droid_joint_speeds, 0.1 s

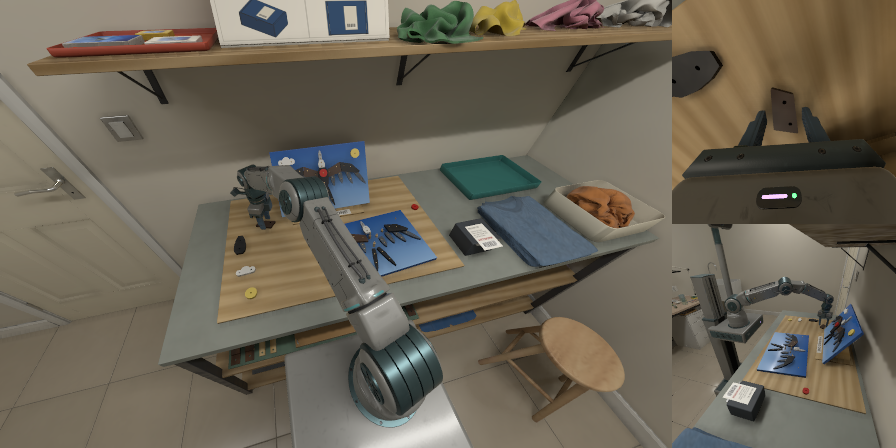R joints -15 67 18 50 -17 66 -41, 703 257 861, -1 0 -100, 94 -34 -1, 51. Torso joints 532. Base. Head -14 47. Camera 1 130 1543, 66 -17 -73, -25 -97 0

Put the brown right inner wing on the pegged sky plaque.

[0.00, 0.01, -0.01, 0.05, 0.00, -0.05, 0.01, 0.54, 0.000, 0.000, 0.000, 0.00, 0.00, 0.00]
